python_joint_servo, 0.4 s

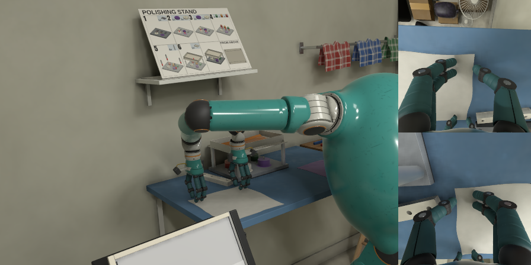R joints 111 -9 -84 36 92 -79 -112, 466 219 19, 1 0 -100, -100 -1 -1, 29, tips 0 -23 146, 12 23 147, -12 22 147. L joints 79 90 -77 100 -87 66 29, 466 421 22, 2 0 -100, 100 -1 2, 29, tips 0 24 146, 12 -23 147, -12 -23 147. Torso joints 426. Base. Camera -725 1092 558, 84 -50 -21, -52 -85 -7
right.servo_j([1.941, -0.160, -1.467, 0.636, 1.599, -1.376, -1.958])
right.gripper.move(0.029)
right.move_thumb(0.000, -0.023, 0.146)
right.move_index(0.012, 0.023, 0.147)
right.move_middle(-0.012, 0.022, 0.147)
left.servo_j([1.380, 1.574, -1.336, 1.747, -1.525, 1.159, 0.501])
left.gripper.move(0.029)
left.move_thumb(0.000, 0.024, 0.146)
left.move_index(0.012, -0.023, 0.147)
left.move_middle(-0.012, -0.023, 0.147)
torso.move(0.426)
base.move(0.000, 0.000, 0.000)

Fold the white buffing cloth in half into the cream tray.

right.servo_j([1.936, -0.170, -1.468, 0.621, 1.596, -1.372, -1.964])
right.move_index(0.012, 0.023, 0.146)
left.servo_j([1.375, 1.568, -1.338, 1.742, -1.529, 1.152, 0.500])
left.move_thumb(0.000, 0.023, 0.146)
left.move_index(0.012, -0.022, 0.147)
left.move_middle(-0.012, -0.022, 0.147)
